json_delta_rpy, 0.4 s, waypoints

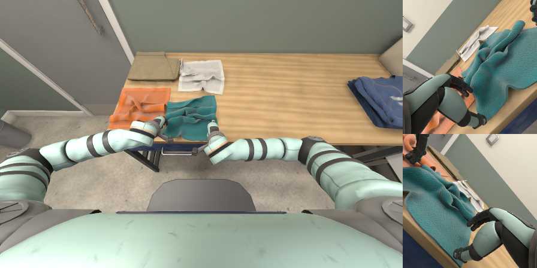R 389 -41 849, 25 0 -97, 97 0 25, 50, tips 12 8 105, 18 70 105, 3 70 105. L 404 167 851, 7 0 -100, -100 1 -7, 50, tips 12 -8 105, 18 -70 106, 3 -71 105. Base. Head 0 57. Camera 108 1 1384, 46 0 -89, 0 -100 0

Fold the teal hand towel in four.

{"right": {"position": {"x": -1.9, "y": -1.2, "z": -34.9}, "rotation": {"roll": 0.1, "pitch": 0.0, "yaw": 0.0}, "thumb": {"thumb_x": 0.1, "thumb_y": 0.0, "thumb_z": 0.0}, "index": {"index_x": 0.0, "index_y": 0.2, "index_z": 0.0}, "middle": {"middle_x": 0.1, "middle_y": -0.1, "middle_z": 0.0}}, "left": {"position": {"x": 0.2, "y": -7.6, "z": -31.3}, "rotation": {"roll": 0.5, "pitch": -0.4, "yaw": 0.5}, "thumb": {"thumb_x": 0.0, "thumb_y": 0.1, "thumb_z": 0.0}, "index": {"index_x": 0.0, "index_y": -0.2, "index_z": 0.0}, "middle": {"middle_x": 0.0, "middle_y": -0.2, "middle_z": 0.0}}, "base": {"forward": -0.1, "left": -0.1, "turn_left": 0.0}, "head": {"pan": -0.2, "tilt": -0.1}}
